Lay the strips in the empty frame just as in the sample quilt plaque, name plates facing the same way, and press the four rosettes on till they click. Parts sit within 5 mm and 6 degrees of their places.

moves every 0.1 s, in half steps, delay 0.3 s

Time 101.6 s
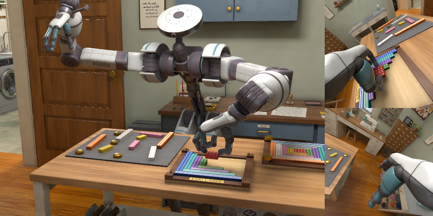C513 R379528711500600500453500412119t521486652i530630654m506630655e367546819 L542613561497600506597505478022t524471634i526414636m509445579e621562645

hold
hold
hold
L499508499507502496500
L497518497513502493500
L496528496509502495500
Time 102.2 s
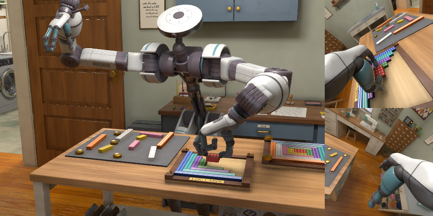C513 R379528711500600500453500412119t521486652i530630654m506630655e367547818 L543615561498600506597504477022t524471634i526414636m509445579e620563645

L497530497
L497518497
L493506496t501493498i501507498
L493500496500500500500t500498499i500503499
L496504498t500501500i500499500
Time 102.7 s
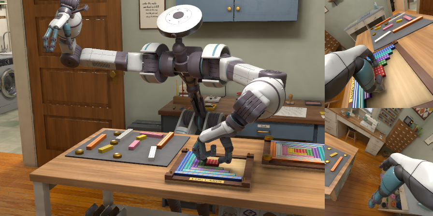C513 R379528711500600500453500412119t521486652i530630654m506630655e367547818 L542620561501599512597502476022t524471634i526414636m509445579e614565643

hold
L500502500t500501500i500498500
Lt500502500i500498500
Lt500504500i500496500
Li500495500
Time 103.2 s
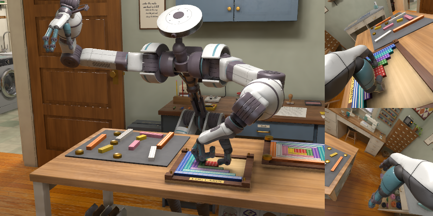C513 R379528711500600500453500412119t521486652i530630654m506630655e367547818 L541621560501599512597502476023t524472634i526413635m509445579e612565643

Li500497500
L500498500t500497500i500503500m500501514
L500490500t500493500i500507500
L499480501t500490500i500510500
L494470508t500496500i500505500
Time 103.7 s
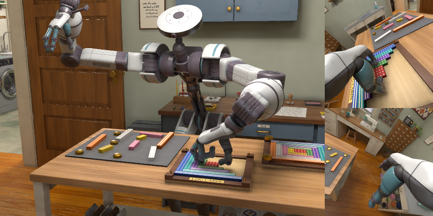C513 R379528711500600500453500412119t521486652i530630654m506630655e367547818 L541621560501599512597502476029t524476634i526408635m509445579e613565643

L488464519500502500500i500504500e514480503
L472464543499506501500t500500499e529480508
L456468564499508501500t500499499e535488511
L445476579499510501500t500496500e531496509
L439482584499512501500t500499499i500502499e525496509
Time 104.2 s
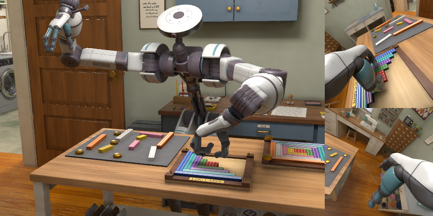C513 R379528711500600500453500412119t521486652i530630654m506630655e367547818 L539614563501599511597502475017t524469634i526418635m509446593e614563643

L438488586497512503500t500497499i501505498m500500498e525498509
L436492587498512504500t500498500i500501500m499500500e515502505
L438494589500512503500t500499500i500501500m500500499e508504503
L436494587500512503500i500497501m500500501e506496503
L438498589500512503500
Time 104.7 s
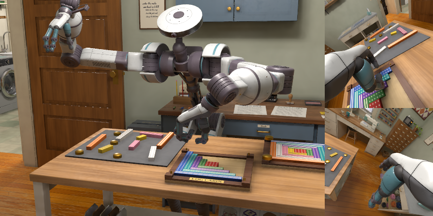C513 R379528711500600500453500412119t521486652i530630654m506630655e367547819 L524609584501600508594501466011t524465632i526422634m509446592e622560646

L436498587498512504500
L436502587498512504500
L436504587498512504500e483500494
L436506587499512501500e479498492
L438506586499512501500e475500491
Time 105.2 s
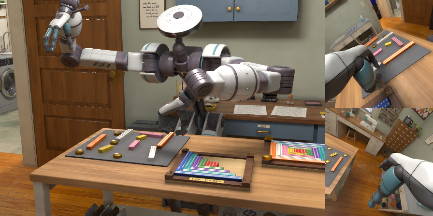C513 R379528711500600500453500412119t521486652i530630654m506630655e367547818 L507608607500600506589502455012t524465633i526419635m509446593e623560646

L439512587500512503500e472506491
L438510586498512504500e469506491
L439516584498512504500e462508489
L441522583498510504500e459512489
L450530569500508503500e464514490
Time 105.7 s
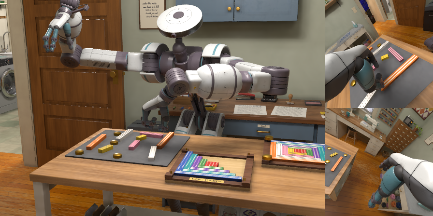C513 R379528711500600500453500412119t521486652i530630654m506630655e367547818 L490609630499600504584503446012t524465633i526419635m508446593e617561644

L461532555500508503500e472514493
L476530533
L490524515
L498516504
hold
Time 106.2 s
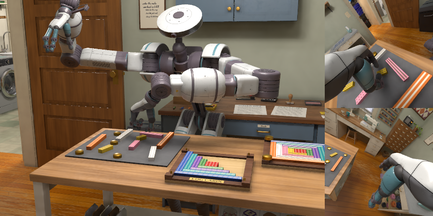C513 R379528711500600500453500412119t521486652i530630654m506630655e367547819 L476616648498600502579503439012t524465633i526419635m508446593e607563641

hold
hold
L500510500
L497518500
L497520500
L497516500t500499500i500502500
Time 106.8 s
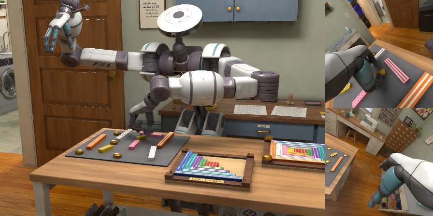C513 R379528711500600500453500412119t521486652i530630654m506630655e367546819 L476619649497600502579504439012t524465633i526419635m508446593e606565641

L500512500t500495500i500505500
L500506500
L500502500i500505500
Li501504500
Lt500500499i501503498m500500499
